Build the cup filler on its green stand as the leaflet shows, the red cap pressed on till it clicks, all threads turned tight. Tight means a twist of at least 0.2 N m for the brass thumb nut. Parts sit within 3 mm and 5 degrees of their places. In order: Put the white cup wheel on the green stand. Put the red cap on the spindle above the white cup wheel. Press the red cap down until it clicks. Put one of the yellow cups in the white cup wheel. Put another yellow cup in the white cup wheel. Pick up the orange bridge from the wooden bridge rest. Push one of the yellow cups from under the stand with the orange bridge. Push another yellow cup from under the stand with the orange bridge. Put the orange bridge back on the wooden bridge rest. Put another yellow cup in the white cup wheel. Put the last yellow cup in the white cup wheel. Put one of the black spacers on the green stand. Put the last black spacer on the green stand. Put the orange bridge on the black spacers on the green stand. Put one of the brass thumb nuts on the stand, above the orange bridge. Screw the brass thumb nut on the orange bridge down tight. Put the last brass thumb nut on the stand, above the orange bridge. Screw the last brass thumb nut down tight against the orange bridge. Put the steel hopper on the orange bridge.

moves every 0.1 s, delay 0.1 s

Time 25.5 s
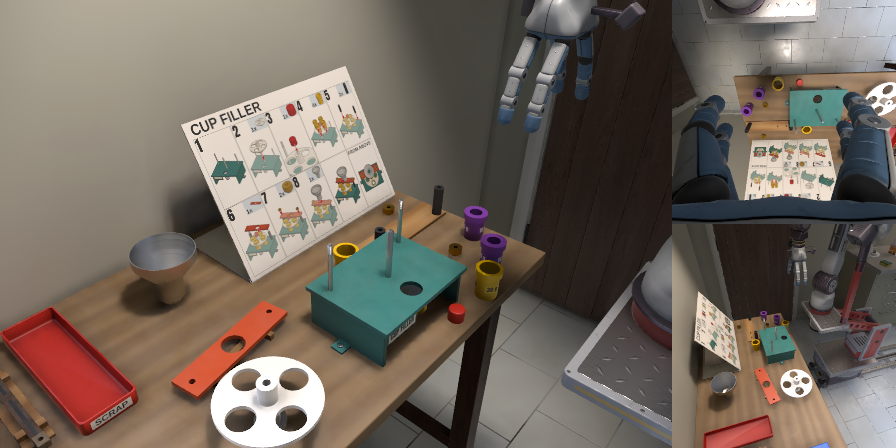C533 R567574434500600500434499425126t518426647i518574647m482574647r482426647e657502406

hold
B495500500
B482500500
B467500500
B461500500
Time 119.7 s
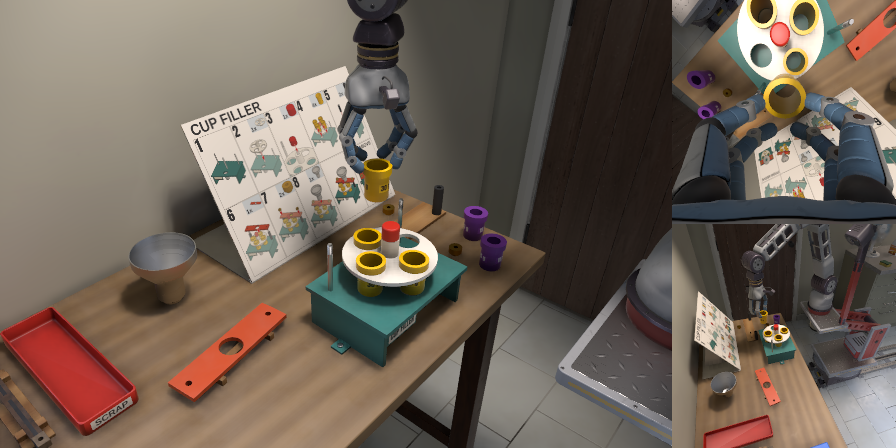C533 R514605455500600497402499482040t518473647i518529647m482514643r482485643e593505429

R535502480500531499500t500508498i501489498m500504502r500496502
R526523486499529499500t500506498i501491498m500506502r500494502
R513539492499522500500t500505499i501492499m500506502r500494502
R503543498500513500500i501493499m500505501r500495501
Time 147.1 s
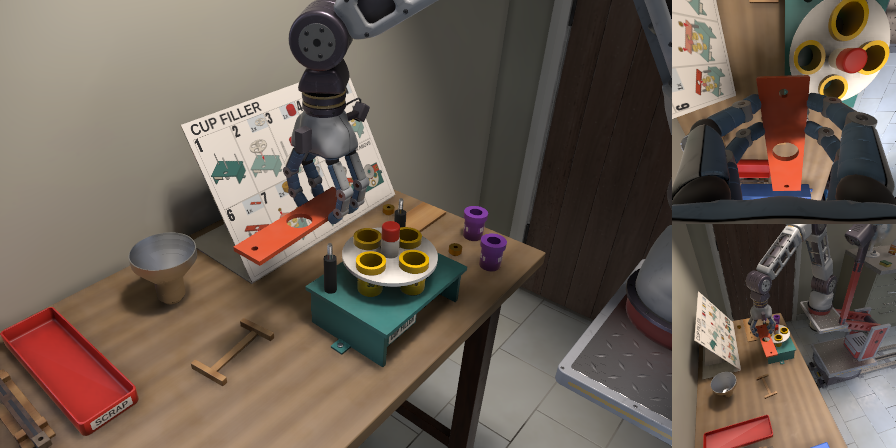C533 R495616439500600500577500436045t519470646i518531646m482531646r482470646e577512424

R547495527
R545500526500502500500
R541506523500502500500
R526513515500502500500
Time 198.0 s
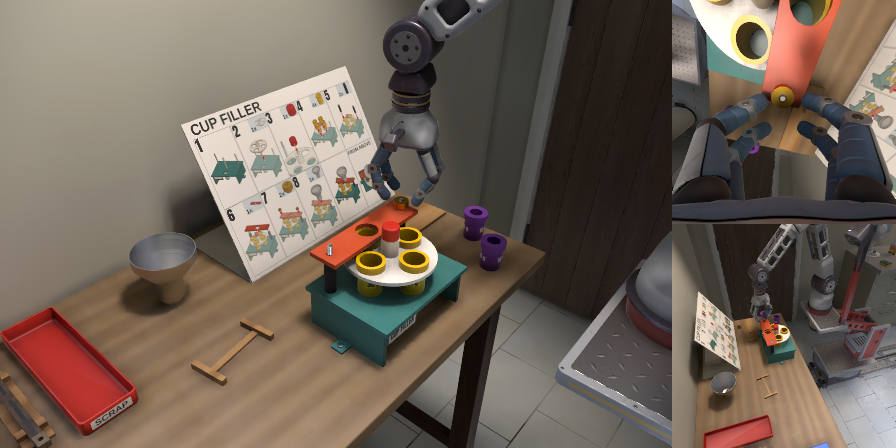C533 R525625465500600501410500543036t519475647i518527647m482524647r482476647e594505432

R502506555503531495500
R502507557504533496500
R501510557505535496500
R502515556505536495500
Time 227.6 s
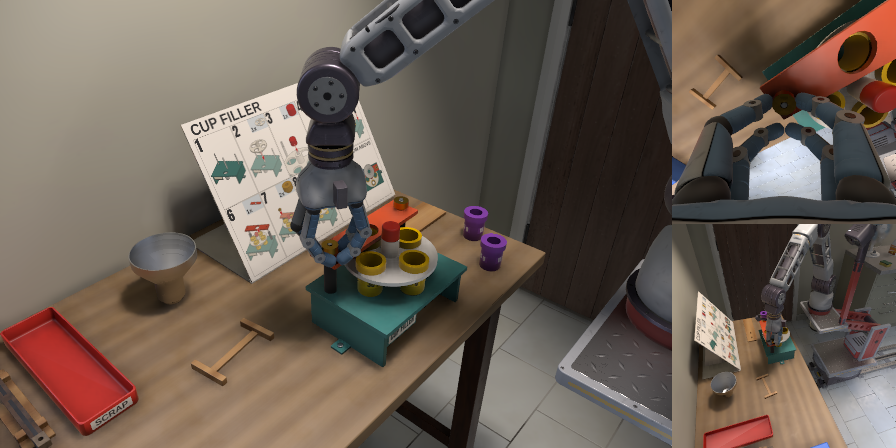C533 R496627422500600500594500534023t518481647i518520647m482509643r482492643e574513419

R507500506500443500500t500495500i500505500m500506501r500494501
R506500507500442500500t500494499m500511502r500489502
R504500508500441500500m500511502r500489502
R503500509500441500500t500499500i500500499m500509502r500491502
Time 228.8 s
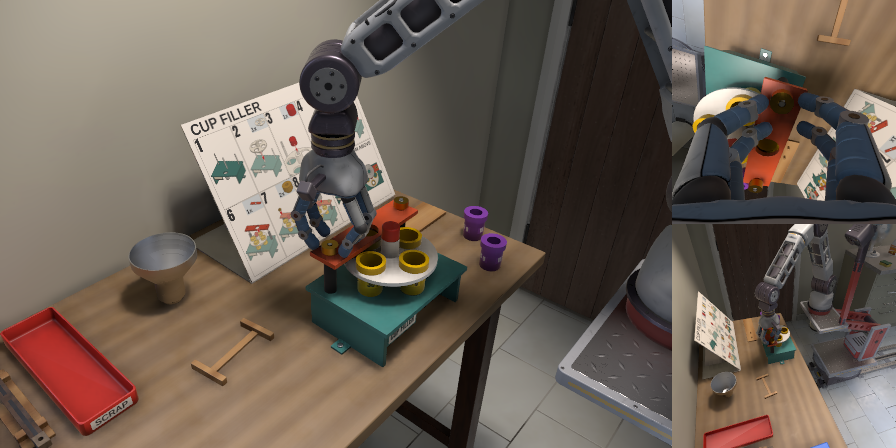C533 R495627430500600500405500530032t518476646i518524647m482523646r482477646e575513422

R491500499500442500500
R492501497500442499500
R492500496500441500500
R493500495500441500500
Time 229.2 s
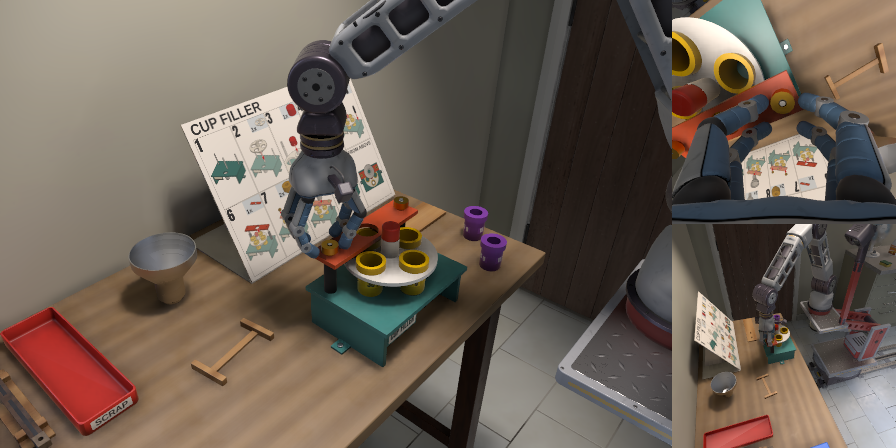C533 R492627430500600500414500450032t518476646i518524647m482523646r482477646e572515422

R494500493500441500500
R495500491500441499500
R498500491500442500500
R500500492500446500500
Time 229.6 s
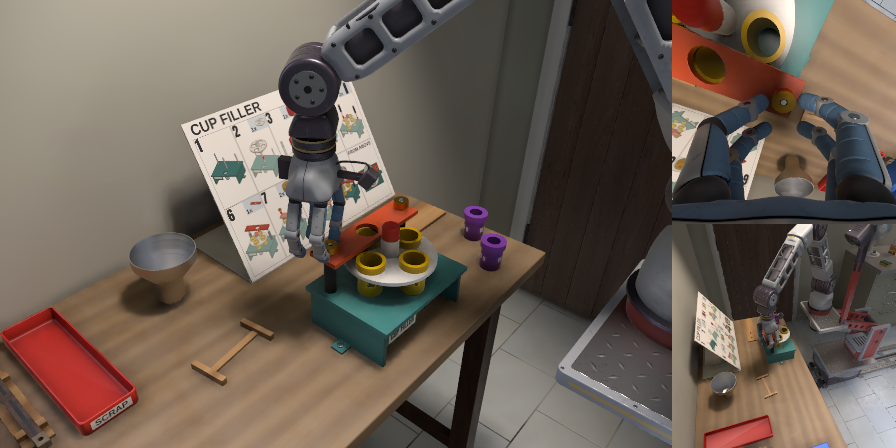C533 R489627427500600500480500402032t518476646i518524647m482523646r482477646e570516421

R500500495500465500500
R500500498500486500500
R500500500500497500500
hold
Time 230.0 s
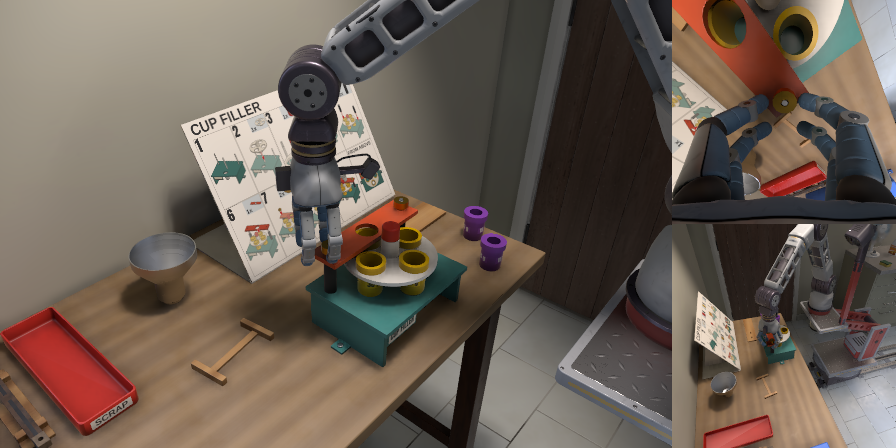C533 R490627425500600500522500402032t518476646i518524647m482523646r482477646e570516420

hold
R500500500500502500500t500501500i500498500m500499500r500501500
R500500500500504500500t500505500i500495500m500496500r500504500
R500500501500507500500i500495500
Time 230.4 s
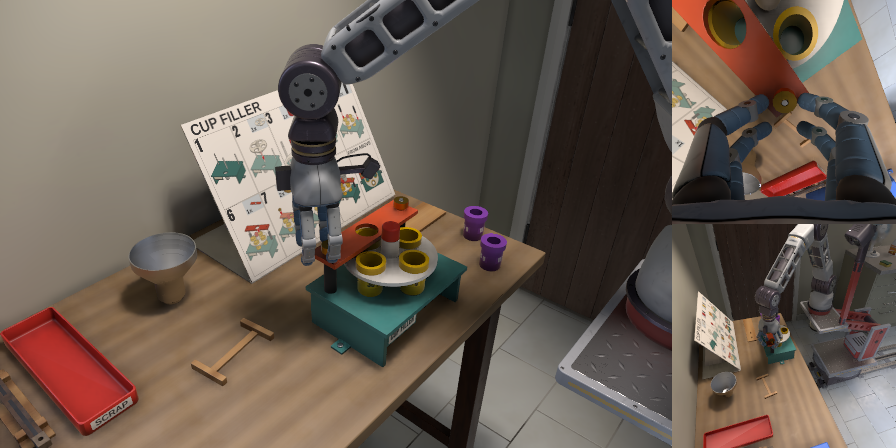C533 R489627425500600500520500402030t518477646i518523647m482523646r482477646e570516420

R500500502500511500500t500505500i500495500m500496500r500504500
R500500503500518500500t500505500i500499500m500496500r500504500
R500500504500527500500t500502499i500494498m500496499r500504499
R501501507500541500500t500511496i500481493m500484494r500516494
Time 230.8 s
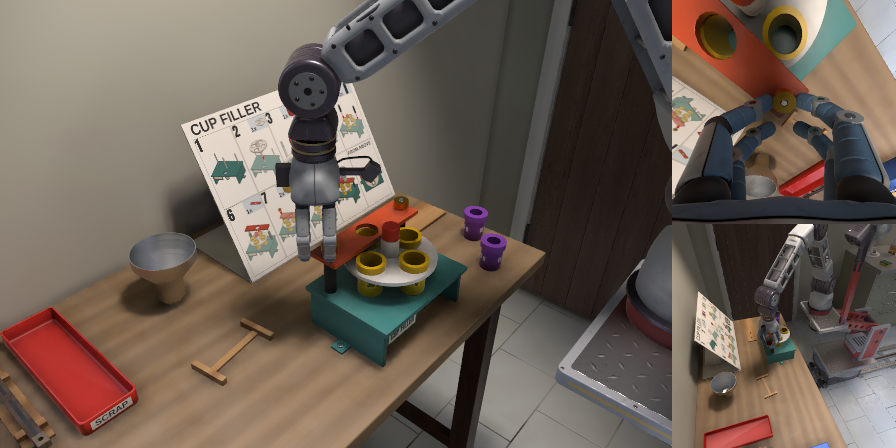C533 R489627426500600500500500400022t518482647i518520647m482518646r482482646e570516420

R502501508500554500500t500517492i500471487m500476489r500524489
R505500508500560500500t500517492
R506500508500562501500t500518492i500473487
R508500506500562501500m500488494
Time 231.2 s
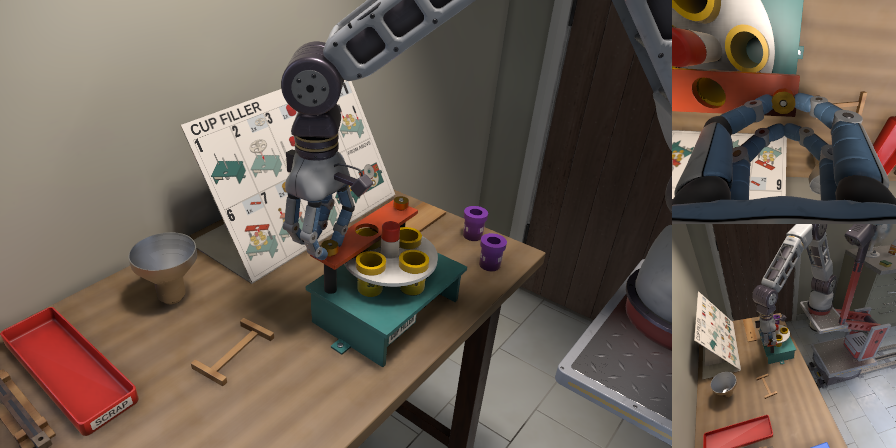C533 R491627429500600500431500427019t518483646i518518646m482505642r482494642e571515422

R509499504500562500500t501517492i500475488m500489494r500511494
R509500502500562500500t501516493i500476489m500491495r500510495
R509500500500562500500t500515494i500477490m500491496r500509496
R509500497500562500500t500515494i500478490m500492496r500508496
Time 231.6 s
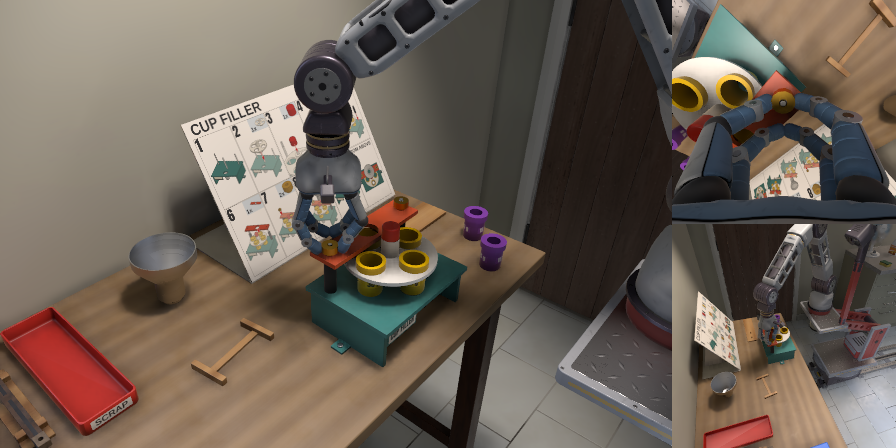C533 R495627430500600500400500507019t519482646i518517646m482506642r482494642e573514422

R508500495500563500500
R506499493500563500500i500479491
R505500492501562500500
R503500491501562501500
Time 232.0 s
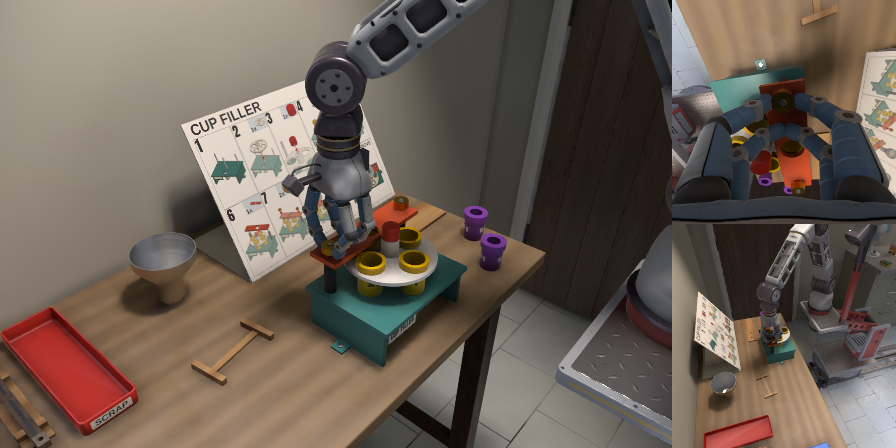C533 R498627428500600500443500582019t518482646i518517646m482506642r482494642e576512422

R501500491500562501500
R498500491500563501500
R496500491500563500500
R494500492500562500500
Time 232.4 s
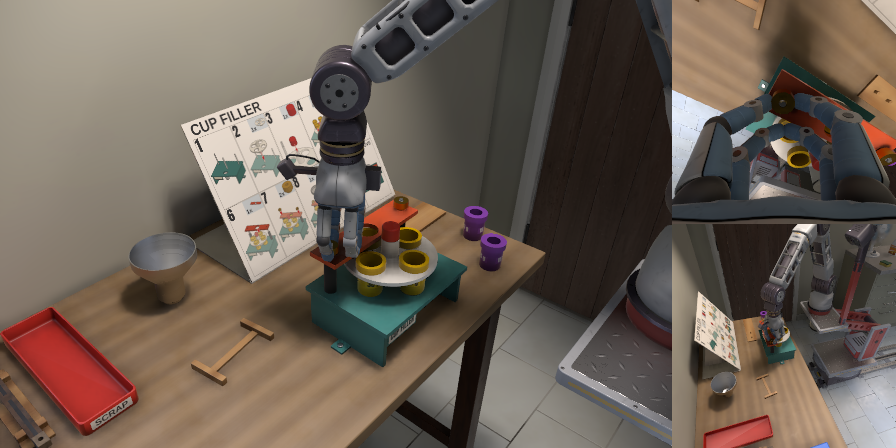C533 R499627424500600500528500596019t518482646i518517646m482506642r482494642e577512420

R492500493500562500500
R491500495501562500500
R490500497501558500500
R493500499501538501500
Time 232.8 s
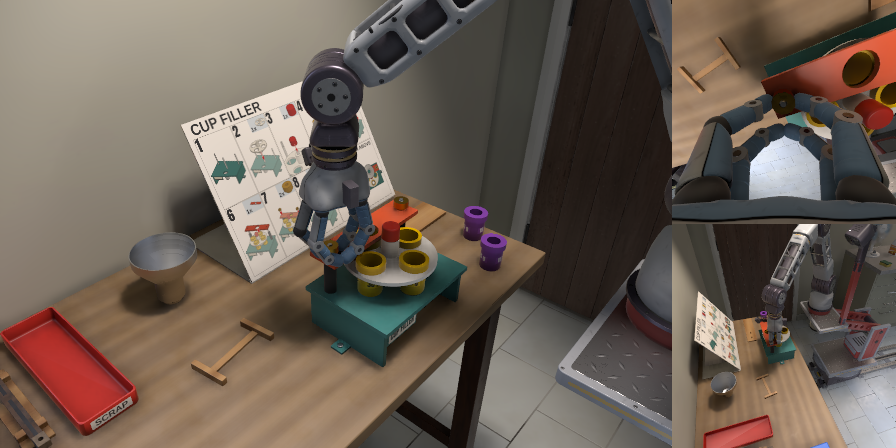C533 R496628421501600500592500540019t518482646i518517646m482506642r482494642e575513419

Rm500493497r500507497
R499499501500503500500
hold
Rt500514494i500480492
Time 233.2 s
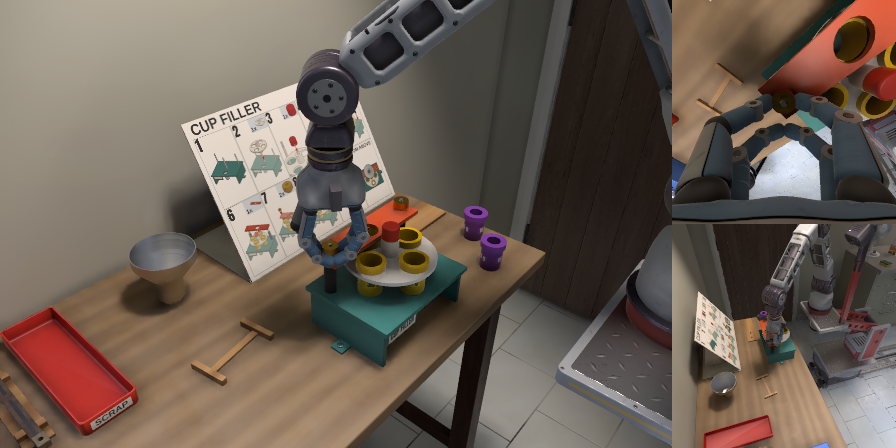C533 R495628421500600500599500517019t518483646i518518646m482506642r482494642e574513418

Rt500510496i500485494m500495498r500505498
R499500501500497500500t500504499i500495498m500498499r500502499
R500500501500495500500t500499500i500501500m500501500r500499500
R501500502500491500500
R502500502500484500500t500499500m500501500r500499500
